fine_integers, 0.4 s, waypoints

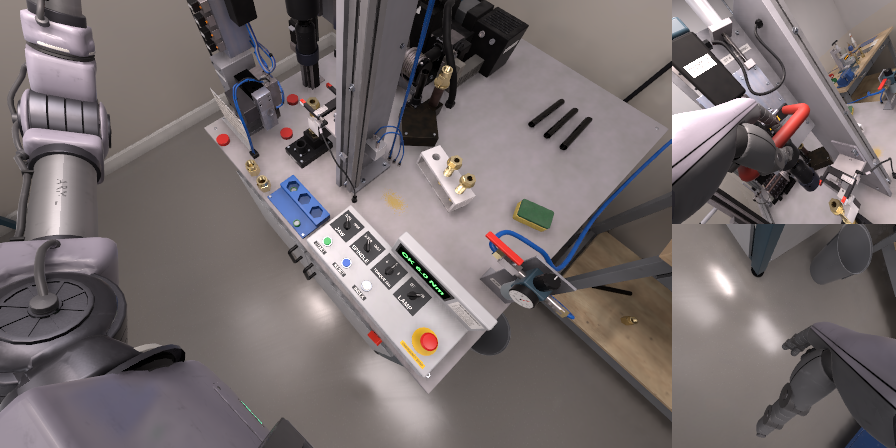R 8 -414 589, -67 -19 -71, 73 -5 -68, 96, tips 15 -12 123, 26 106 124, 5 106 125, -16 106 122, -40 102 103. L 527 504 1365, 30 -27 -91, -68 61 -40, 0, tips 18 -47 121, 22 -63 123, 5 -39 119, -12 -44 56, -28 -40 51. Base. Head 40 68. Camera 204 36 1635, 29 24 -93, 64 -77 0
753,-41371,58880,-18215,-18659,9245,9600,1503,-1211,12304,2593,10551,12441,500,10640,12529,-1611,10628,12171,-3974,10209,10315,52655,50409,136497,-11959,26621,-5632,0,1794,-4732,12086,2189,-6258,12337,500,-3945,11887,-1188,-4408,5615,-2779,-4033,5060,0,0,0,6926,11895

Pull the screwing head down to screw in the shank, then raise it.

741,-41352,58876,-18214,-18659,9245,9600,1499,-1201,12307,2592,10539,12445,500,10631,12533,-1610,10615,12175,-3972,10200,10320,51784,51210,139083,-11940,26641,-5685,4382,1366,-1515,12365,2428,-8777,12485,500,-7549,12318,-1186,-4290,6138,-2672,-3807,5713,-8,-2,2,6898,11886
